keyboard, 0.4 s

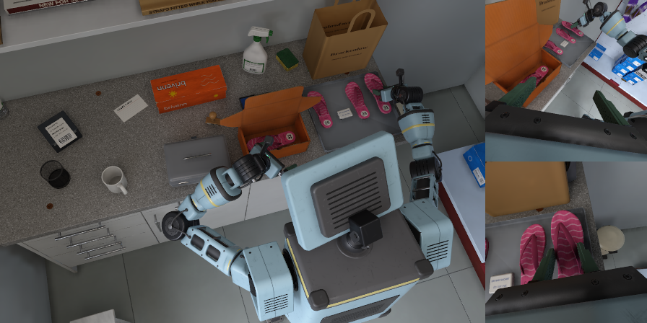R 663 1578 1029, -24 76 60, 93 1 36, 42. L 186 1343 604, 58 64 51, 69 -5 -73, 110. Base. Camera 1638, 4 92 40, 100 -4 0

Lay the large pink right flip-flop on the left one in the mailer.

R> a18 r55 s17 q7 x4
